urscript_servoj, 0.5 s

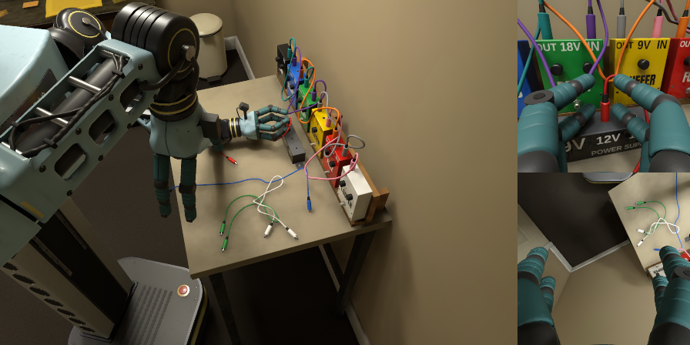R joints 123 21 -93 92 121 -98 -18, 411 -31 445, 0 0 -100, 0 100 0, 112, tips 19 -66 131, 19 66 131, -19 66 131, -19 -66 131. L joints 49 -13 126 82 54 -88 -42, 455 482 77, 95 29 8, 30 -96 -2, 18, tips 19 17 131, 19 -17 131, -19 -17 131, -19 17 131. Torso joints 757. Base. Camera 604 -349 888, -17 60 -78, 97 23 -4
servoj([2.1474, 0.3701, -1.6151, 1.6033, 2.1150, -1.7151, -0.3094]) # right
rq_move(0) # right
set_thumb([0.019, -0.066, 0.131]) # right
set_index([0.019, 0.066, 0.131]) # right
set_middle([-0.019, 0.066, 0.131]) # right
set_ring([-0.019, -0.066, 0.131]) # right
servoj([0.8500, -0.2219, 2.1943, 1.4234, 0.9459, -1.5355, -0.7267]) # left
rq_move(214) # left
set_thumb([0.019, 0.017, 0.131]) # left
set_index([0.019, -0.017, 0.131]) # left
set_middle([-0.019, -0.017, 0.131]) # left
set_ring([-0.019, 0.017, 0.131]) # left
set_torso([0.757])
set_base([0.000, 0.000, 0.0000])

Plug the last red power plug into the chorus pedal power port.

servoj([2.1462, 0.3698, -1.6161, 1.6037, 2.1140, -1.7136, -0.3094]) # right
servoj([1.0701, -0.4019, 2.2024, 1.9589, 0.5344, -1.4537, -0.4784]) # left
rq_move(210) # left
set_thumb([0.019, 0.018, 0.130]) # left
set_middle([-0.019, -0.018, 0.131]) # left
set_ring([-0.019, 0.018, 0.131]) # left
set_base([0.000, 0.000, 0.0003])
